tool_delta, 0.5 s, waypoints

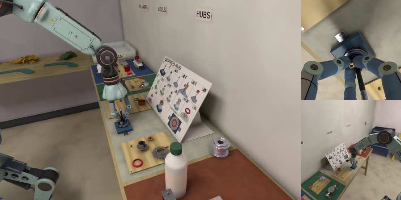R -151 441 664, 8 99 -9, 73 -12 -67, 6, tips 0 -10 146, 10 7 146, -11 5 147. Base. Camera 490, -3 48 87, 100 6 0

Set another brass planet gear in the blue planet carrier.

R499501502506501495506t500496500i502501500m497502500
